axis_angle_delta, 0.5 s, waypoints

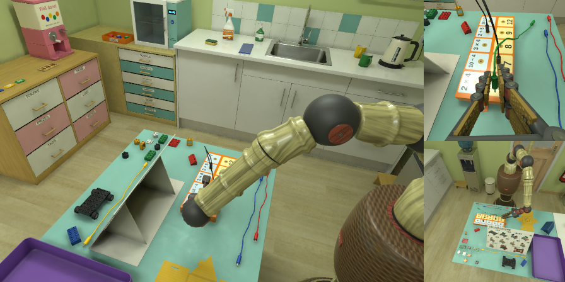R 700 51 119, 15 -76 -63, -98 -20 1, 12. Base. Camera 486 689 887, 25 -76 -60, -93 -36 6

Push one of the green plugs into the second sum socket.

position: 4.9 -4.4 -1.0; rotation: -0.96 -0.24 0.14 22.4; gripper: 0.0
base: 0.0 0.0 0.0
